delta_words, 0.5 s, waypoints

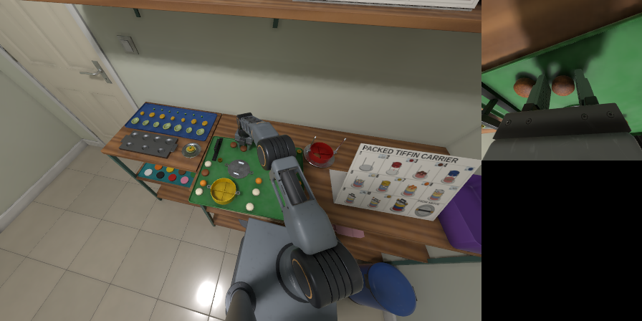R 22 717 599, 0 100 1, 94 0 -33, 44. Base. Head 14 55. Camera 744, 0 82 57, 100 0 0

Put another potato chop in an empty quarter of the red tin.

R right 0 close 8 B500500500
